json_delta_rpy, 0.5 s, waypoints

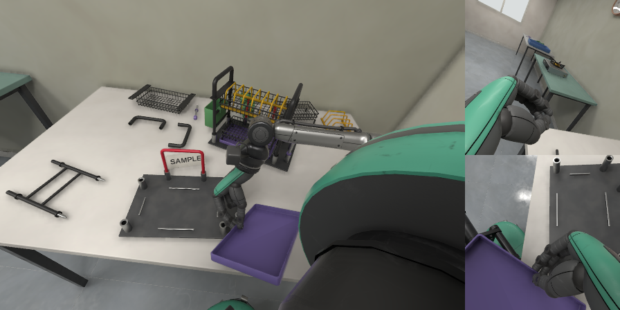R 247 -219 124, -66 15 -74, 70 48 -53, 0, tips 15 39 124, 23 53 125, 7 52 125, -10 40 61, -20 38 55. L 505 298 306, 82 -43 -37, -52 -83 -19, 0, tips 16 -45 121, 24 -54 125, 6 -52 124, -9 -40 58, -21 -37 54. Base. Head -40 40. Camera 112 -55 554, 51 -49 -70, -64 -77 7

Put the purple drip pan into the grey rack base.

{"right": {"position": {"x": 9.0, "y": 57.1, "z": 3.6}, "rotation": {"roll": 2.5, "pitch": -8.1, "yaw": 33.0}, "grip": 0.01, "thumb": {"thumb_x": 2.5, "thumb_y": 23.7, "thumb_z": -10.3}, "index": {"index_x": -1.9, "index_y": -8.1, "index_z": -3.5}, "middle": {"middle_x": -1.8, "middle_y": -11.8, "middle_z": -6.2}, "ring": {"ring_x": -0.1, "ring_y": 0.2, "ring_z": 0.0}, "little": {"little_x": 0.4, "little_y": -0.2, "little_z": 0.6}}, "left": {"position": {"x": 0.0, "y": 0.3, "z": -0.1}, "thumb": {"thumb_x": 0.2, "thumb_y": -3.1, "thumb_z": -1.2}, "index": {"index_x": -0.3, "index_y": 1.3, "index_z": -0.4}, "middle": {"middle_x": -0.1, "middle_y": 1.7, "middle_z": -0.8}, "ring": {"ring_x": -0.1, "ring_y": -0.2, "ring_z": -0.3}, "little": {"little_x": 0.5, "little_y": 0.1, "little_z": 0.1}}, "base": {"forward": 0.1, "left": 0.0, "turn_left": 0.0}}
